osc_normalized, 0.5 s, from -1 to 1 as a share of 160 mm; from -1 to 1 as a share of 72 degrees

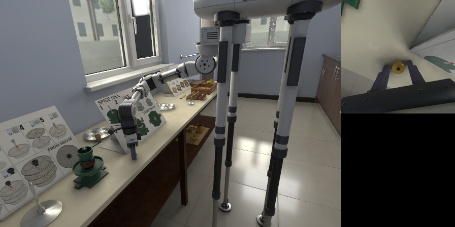R 462 422 15, 0 0 -100, 69 -72 0, 44. Base. Camera -82 1015 515, 45 -82 -36, -88 -46 -6

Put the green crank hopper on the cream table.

[0.002, 0.005, 0.217, 0.012, -0.007, 0.011, -0.38, 0.000, 0.000, 0.000]
